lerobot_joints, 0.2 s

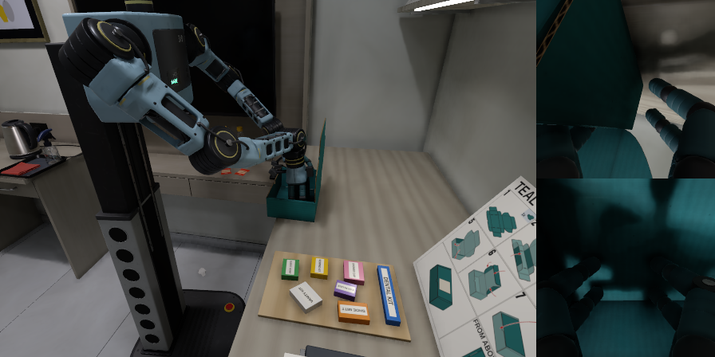R joints 38 -7 -67 60 23 -80 -21, 447 65 871, 16 -3 -99, 16 99 0, 50, tips 19 -33 131, 19 33 131, -19 33 131, -19 -33 131. L joints 21 61 -65 100 32 -11 -48, 469 210 896, 60 -46 -66, 39 88 -26, 46, tips 19 31 131, 19 -32 131, -19 -31 131, -19 31 131. Torso joints 863. Base. Camera 420 -767 1389, -9 88 -46, 100 8 -2
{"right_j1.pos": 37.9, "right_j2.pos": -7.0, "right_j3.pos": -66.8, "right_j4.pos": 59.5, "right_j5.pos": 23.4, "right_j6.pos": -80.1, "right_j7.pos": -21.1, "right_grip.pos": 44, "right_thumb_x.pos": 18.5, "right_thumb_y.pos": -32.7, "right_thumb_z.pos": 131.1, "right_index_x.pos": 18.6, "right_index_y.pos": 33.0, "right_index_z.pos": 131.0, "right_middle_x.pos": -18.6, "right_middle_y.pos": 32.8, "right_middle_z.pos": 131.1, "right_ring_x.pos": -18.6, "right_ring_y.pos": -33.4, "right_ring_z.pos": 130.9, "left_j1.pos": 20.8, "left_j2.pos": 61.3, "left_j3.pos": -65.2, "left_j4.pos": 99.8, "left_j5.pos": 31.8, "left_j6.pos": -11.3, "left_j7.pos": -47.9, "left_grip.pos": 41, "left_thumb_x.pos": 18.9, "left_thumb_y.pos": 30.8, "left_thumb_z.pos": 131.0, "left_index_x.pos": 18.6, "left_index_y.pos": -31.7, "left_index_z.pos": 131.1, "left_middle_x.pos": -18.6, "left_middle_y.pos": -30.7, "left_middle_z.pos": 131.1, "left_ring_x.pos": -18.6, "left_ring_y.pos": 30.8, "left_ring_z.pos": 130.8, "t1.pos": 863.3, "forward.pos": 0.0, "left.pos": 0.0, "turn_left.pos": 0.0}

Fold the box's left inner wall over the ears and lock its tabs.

{"right_j1.pos": 37.4, "right_j2.pos": -6.9, "right_j3.pos": -67.3, "right_j4.pos": 58.6, "right_j5.pos": 22.8, "right_j6.pos": -78.5, "right_j7.pos": -20.9, "right_grip.pos": 50, "right_thumb_x.pos": 18.7, "right_thumb_y.pos": -34.7, "right_thumb_z.pos": 132.0, "right_index_x.pos": 18.6, "right_index_y.pos": 37.7, "right_index_z.pos": 131.3, "right_middle_x.pos": -18.6, "right_middle_y.pos": 33.8, "right_middle_z.pos": 131.0, "right_ring_x.pos": -18.6, "right_ring_y.pos": -33.3, "right_ring_z.pos": 131.5, "left_j1.pos": 13.1, "left_j2.pos": 58.4, "left_j3.pos": -55.8, "left_j4.pos": 102.2, "left_j5.pos": 23.0, "left_j6.pos": -18.9, "left_j7.pos": -43.2, "left_grip.pos": 28, "left_thumb_x.pos": 19.0, "left_thumb_y.pos": 30.8, "left_thumb_z.pos": 131.0, "left_index_x.pos": 18.6, "left_index_y.pos": -25.8, "left_index_z.pos": 131.0, "left_middle_x.pos": -18.6, "left_middle_y.pos": -30.7, "left_middle_z.pos": 130.7, "left_ring_x.pos": -18.6, "left_ring_y.pos": 31.0, "left_ring_z.pos": 130.7, "t1.pos": 862.5, "forward.pos": 0.0, "left.pos": 0.1, "turn_left.pos": 0.0}
